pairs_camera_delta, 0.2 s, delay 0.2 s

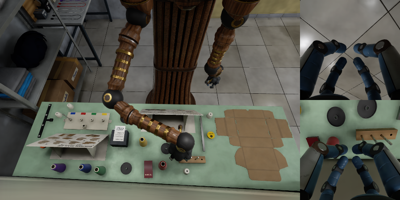R 167 311 951, 4 45 89, 67 65 -36, 21, tips 0 -20 178, 20 0 179, 0 20 179, -20 0 179. L 686 -173 1803, 5 46 89, -100 -3 7, 30, tips 0 24 178, 25 0 179, 0 -25 179, -25 0 179. Base. Camera 1975, -5 -46 -89

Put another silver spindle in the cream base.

R: position x=+52 y=+15 z=-13 rotation rx=-0.8 ry=+0.6 rz=+0.3 grip=+1 thumb thumb_x=+0 thumb_y=+0 thumb_z=+0 index index_x=+1 index_y=+0 index_z=-1 middle middle_x=+0 middle_y=+1 middle_z=+0 ring ring_x=+0 ring_y=+0 ring_z=+0 | L: position x=+0 y=+0 z=+0 rotation rx=-0.1 ry=+0.0 rz=+0.0 grip=+1 thumb thumb_x=+0 thumb_y=+1 thumb_z=+0 index index_x=+0 index_y=+0 index_z=+0 ring ring_x=+0 ring_y=+0 ring_z=+0 | base forward=+0 left=+0 turn_left=+0.0
